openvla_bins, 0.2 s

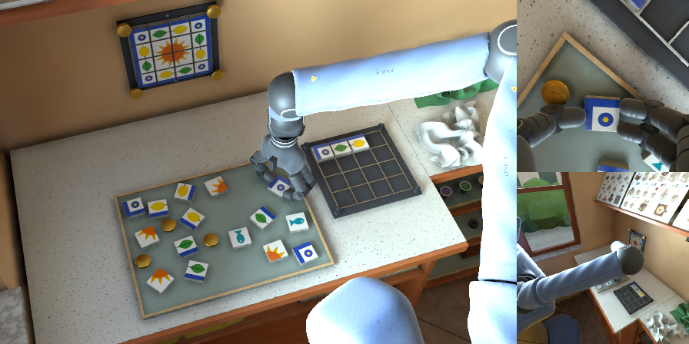R 54 34 1633, -1 59 81, 81 48 -34, 38, tips 0 -32 159, 15 29 160, -15 28 160. Base. Camera 1358, 1 -59 -81

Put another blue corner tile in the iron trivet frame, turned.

128 125 124 128 128 128 36 128 128 128 128 127 128 128 128 128 128 128 128
